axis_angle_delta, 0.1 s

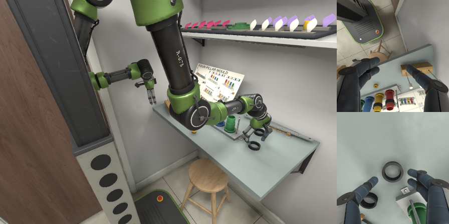R 568 -249 907, 0 0 -100, -90 43 0, 64, tips 0 -41 145, 12 40 147, -12 40 146. L 272 270 1036, 10 3 -99, 46 89 7, 56, tips 0 37 145, 12 -36 147, -12 -37 147. Base. Camera -102 -568 1484, 42 74 -52, 84 -53 -8

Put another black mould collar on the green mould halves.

right position: 0.0 -0.2 -2.5; rotation: -0.34 -0.93 0.12 0.2; gripper: 6.4; thumb: 0.0 0.0 0.0; index: 0.0 0.0 0.0
left position: 0.0 0.0 0.0; gripper: 5.7; thumb: 0.0 0.0 0.0; index: 0.0 0.0 0.0; middle: 0.0 0.0 0.0
base: 0.0 0.0 0.0
